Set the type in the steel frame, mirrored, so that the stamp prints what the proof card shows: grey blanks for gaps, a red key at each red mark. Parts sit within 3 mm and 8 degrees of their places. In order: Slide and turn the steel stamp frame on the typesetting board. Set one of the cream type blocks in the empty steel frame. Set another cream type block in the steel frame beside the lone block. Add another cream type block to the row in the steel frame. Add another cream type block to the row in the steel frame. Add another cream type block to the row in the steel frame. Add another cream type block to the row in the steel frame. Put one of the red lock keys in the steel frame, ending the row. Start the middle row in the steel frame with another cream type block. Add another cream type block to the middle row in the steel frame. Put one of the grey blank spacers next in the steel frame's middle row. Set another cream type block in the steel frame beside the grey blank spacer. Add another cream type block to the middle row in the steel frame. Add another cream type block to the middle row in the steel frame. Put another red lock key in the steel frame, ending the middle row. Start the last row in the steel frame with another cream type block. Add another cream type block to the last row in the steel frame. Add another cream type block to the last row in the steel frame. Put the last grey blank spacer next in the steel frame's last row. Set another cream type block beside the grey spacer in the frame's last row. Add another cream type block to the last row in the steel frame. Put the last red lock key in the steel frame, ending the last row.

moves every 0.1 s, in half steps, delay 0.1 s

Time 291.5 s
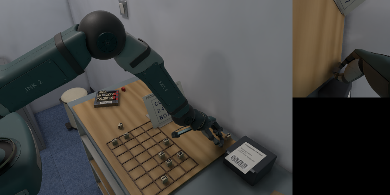C535 R555648388557575467541509591008t515531624i515564626m507544572e471532359

R399478526500488500500
R384482531500486500500
R378484532500484500500
R374486532499484502500
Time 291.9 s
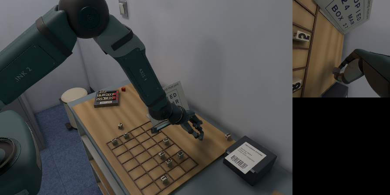C535 R534645394560575473532508594008t515531624i515563626m507544572e463520363

R372488531499482502500
R372490531500480500500
R370492530500480500500
R372492528499478502500
